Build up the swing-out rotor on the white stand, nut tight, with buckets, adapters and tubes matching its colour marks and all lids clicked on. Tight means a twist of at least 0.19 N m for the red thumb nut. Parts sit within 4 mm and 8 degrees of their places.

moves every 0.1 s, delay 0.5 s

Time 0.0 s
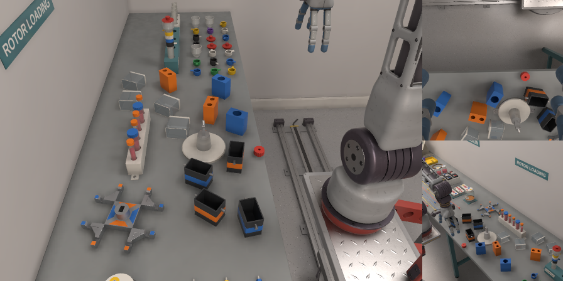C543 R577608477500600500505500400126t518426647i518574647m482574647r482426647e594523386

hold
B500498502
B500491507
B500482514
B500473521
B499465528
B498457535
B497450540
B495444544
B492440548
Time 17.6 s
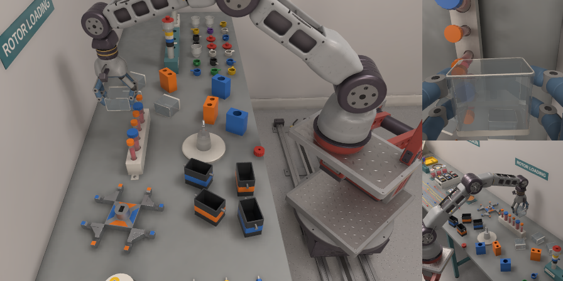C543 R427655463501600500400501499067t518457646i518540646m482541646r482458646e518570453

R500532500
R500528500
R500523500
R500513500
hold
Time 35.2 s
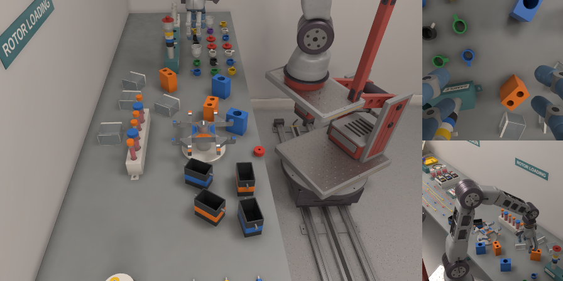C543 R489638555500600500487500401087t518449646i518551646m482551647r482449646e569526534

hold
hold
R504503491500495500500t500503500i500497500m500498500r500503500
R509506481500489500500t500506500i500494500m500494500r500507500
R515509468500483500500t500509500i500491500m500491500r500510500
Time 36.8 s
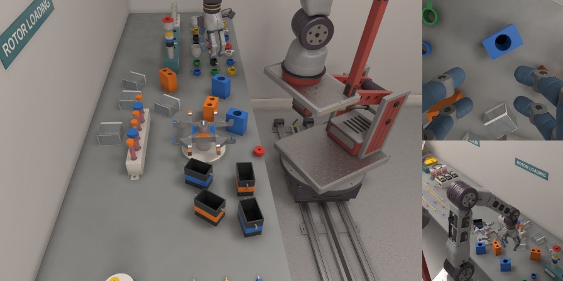C543 R505648527499600501551501414047t518466646i518530647m482531647r482470646e577524535

R523515449499472500500t500498501i500505501m500505501r500495501
R523514449499472499500i500504501
R522515449499472499500
R522515449499472500500
R522515449499473500500
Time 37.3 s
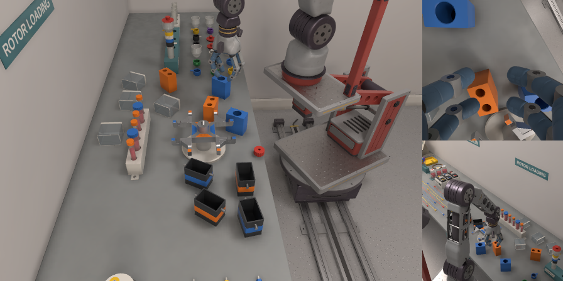C543 R518656499500600501587501451031t518475645i518522645m482522645r482478645e576524527

R521515451499474499500
R519516454499476499500
R518517457499477500500
R517518462499479500500
R514520468499483499500
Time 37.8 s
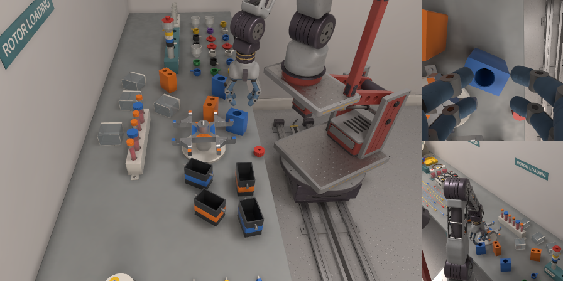C543 R530664471499600501600501502037t518473646i518527647m482527646r482473646e573527513

R508521480499490499500
R503520492499496500500
R501512498
R500504500500500500500
hold
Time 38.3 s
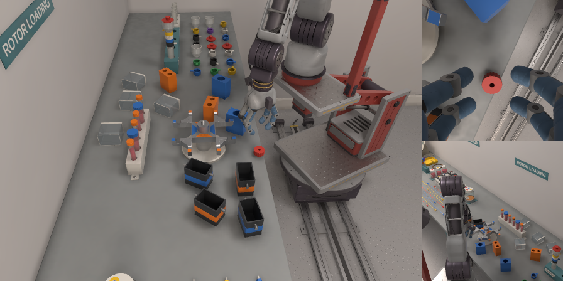C543 R541674447499600501589500546038t518473646i518527647m482527646r482473646e571534495

hold
R500506500
R499512500499499500500t500501500i500498500m500499500r500501500
R499518500t500505500i500495500m500495500r500504500
R499520501
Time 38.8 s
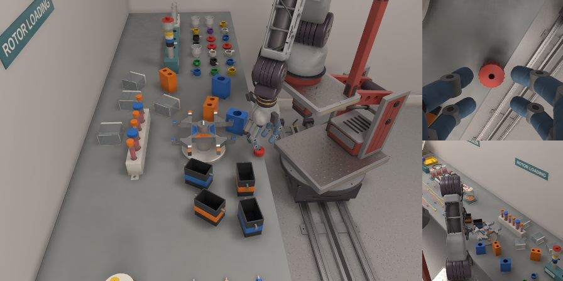C543 R544681442500600500584500554038t518473646i518527647m482527646r482473646e569539487

R499519500t500501500i500498500m500499500r500501500
R500514500t500504499i500493498m500493498r500507498
R500508500t500501500i500499500m500499500r500501500
Rt500502500i500497500m500497500r500502500
Rt500499501i500503501m500502501r500499501
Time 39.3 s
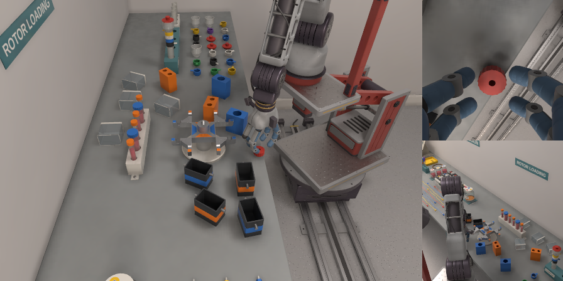C543 R543687442500600499584500555032t518476646i518524647m482524646r482475646e567541484

Rt500500501i500500501m500500501
Rt500504500i500496500m500496500r500503500
Rt500506500i500495500m500495500r500504500
Rt500506500i500495500m500495500
Rt500504500i500496500m500495500r500504500
Rm500501500r500504500
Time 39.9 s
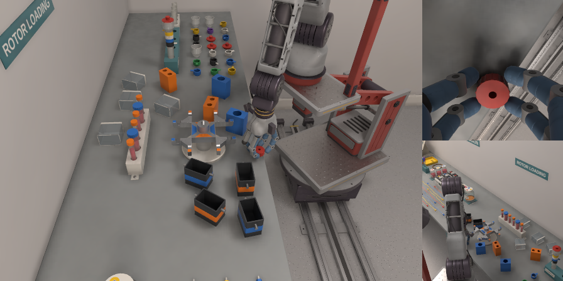C543 R543692442500600499584501555026t518479647i518521646m482521646r482478646e564544480

Rr500504500
Rt500505498i500494498m500492497r500505498
Rt500509496i500487495m500483494r500511496
Rt500511495i500484493m500481492r500513494
Rt500507497i500489495m500487495r500511495
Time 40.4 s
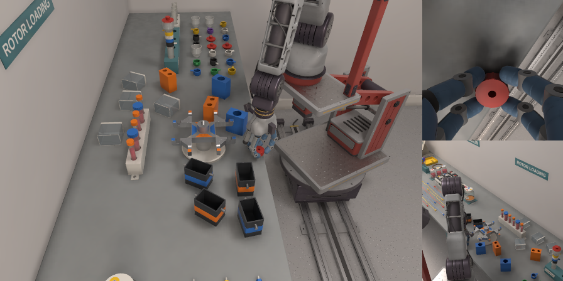C543 R543692442500600499584501555013t518485647i518515647m482516647r482482646e564544480

Ri500491496r500511496
hold
hold
R500489500
R498478500500501500500
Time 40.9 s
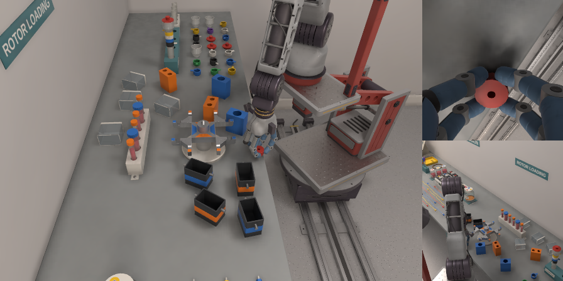C543 R543692442500600499584501555006t519489645i518510645m482514646r482484646e564544480

R491466501500502500500
R481460503500503500500
R472459505500505500500
R464463505501506500500
R456466506501507500500t499508497i500489495m500487495r500513495
R452469507500508500500t499509496i500488494m500485494r500515494
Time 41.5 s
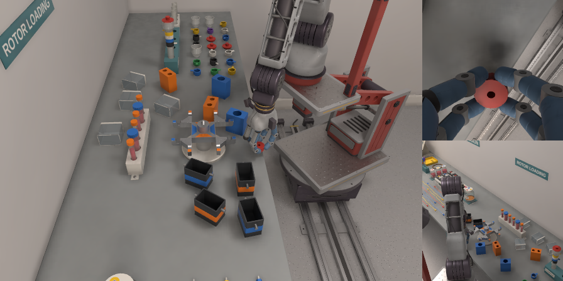C543 R542686442500600499584501554006t519489645i518510645m482514646r482484646e566542483

R451472507500508500500t499510496i500486494m500483493r500517493
R451475507500508500500
R453480507501508501500
R458487506501508501500
R471501504500505501500
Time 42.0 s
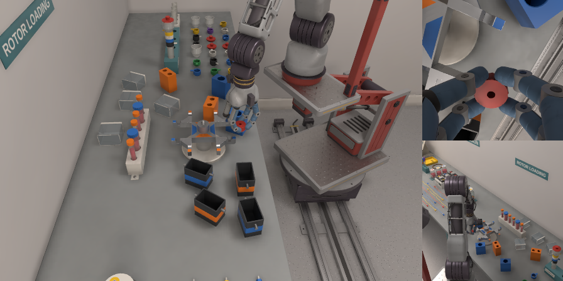C543 R524665445500600500589500545005t519489645i518510645m482514646r482484646e566535497

R485512502t499507497i500490495m500487495r500513495
R495510500500501500500t499506498i500492497m500489496r500511496
Rt499505498r500510496
R501501500i500492497m500489496
Ri500493497
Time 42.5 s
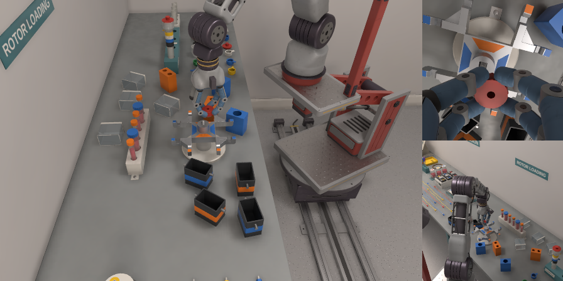C543 R499655449500600500595500531004t519489645i518510645m482513646r482484646e557536501

Rm500490497r500510497
R501503500499499500500r500509497
R501507500498499500500m500490496
R500509500498500500500
R500509500t500504498i500494497m500491496
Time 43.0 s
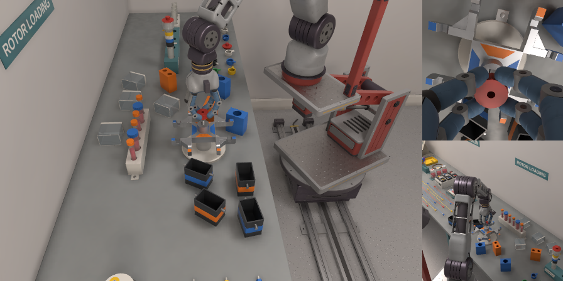C543 R497658449500600500595500530005t519489646i518510645m482514646r482484646e554538500

R500508500r500508497
R500507500m500491497
Rt499506498i500492497m500489496r500511496
R500501500
Rt499507497i500489496m500487495r500513495
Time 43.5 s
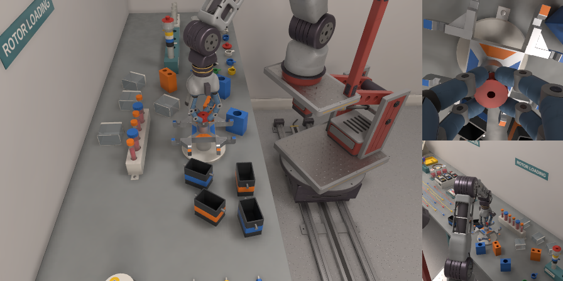C543 R497661449500600498595501530005t519489646i518510645m482514646r482484646e553538500

Rt499509496i500487494m500485493r500515494
R500501500500502500500t499511495i500484493m500482492r500518493
R500501500500515500500t499511495i500484492m500481491r500519492
R500501500500530499500t499510495i500486493m500483492r500517493
R500501500500544499500t499511495i500484492m500481491r500519492
R500501500500553499500
R500501500500557498500
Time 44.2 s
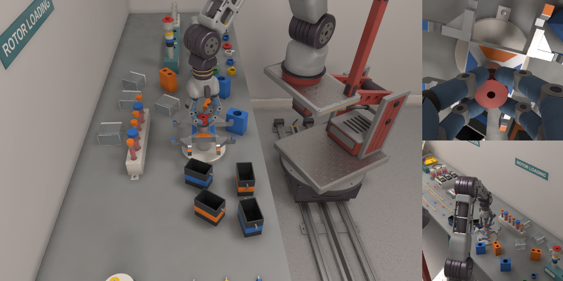C543 R497664449500600498595501530004t519489645i518510645m482513646r482484646e552539499

R500501500499557498500
R500501501500557499500
R500501501500557498500
R500501501500558498500
R500501501500558498500
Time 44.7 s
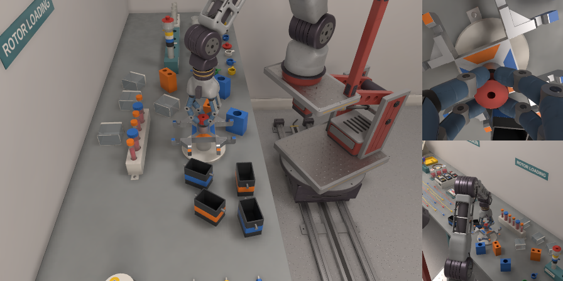C543 R497664449499600498592500460003t519490645i518509645m482513645r482485645e552539499

R500501501500557498500
R500501502500557498500
R500501502500557498500
R500501502500557498500
R501501502500558498500
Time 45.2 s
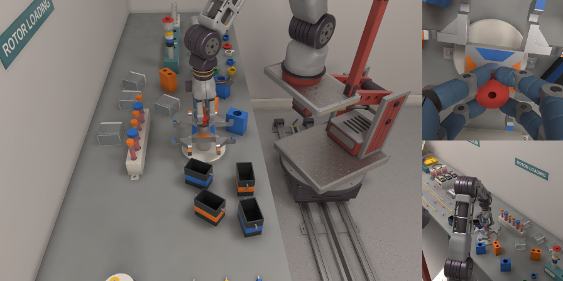C543 R497664449499600497509498400003t519491645i518510645m482514646r482486645e552539499

R501501502500558498500
R501501502500557498500
R501501502500557498500
R501501502500557498500
R502501502500557498500
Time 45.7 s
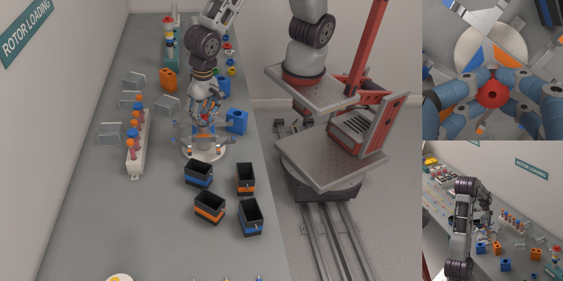C543 R497664449499600498417498444003t519491645i518511645m482514646r482486645e552539498

R502501502499558498500
R502501502499558498500
R502501502500557498500
R502501501500557498500
R502501501500557498500
